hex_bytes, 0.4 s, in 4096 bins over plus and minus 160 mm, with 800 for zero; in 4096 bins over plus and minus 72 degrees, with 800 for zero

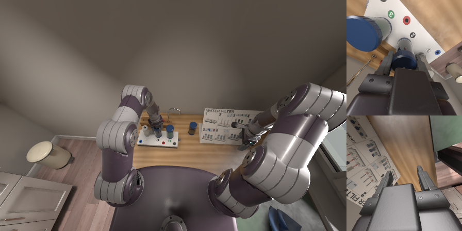R 389 658 288, 0 100 0, -28 0 -96, 68. L -121 793 461, 0 100 1, -90 0 -44, 58. Base. Camera 938, 0 81 59, 100 0 0

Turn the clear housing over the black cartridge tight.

8008008008008008004737F78067FC7F68005A1472800800800
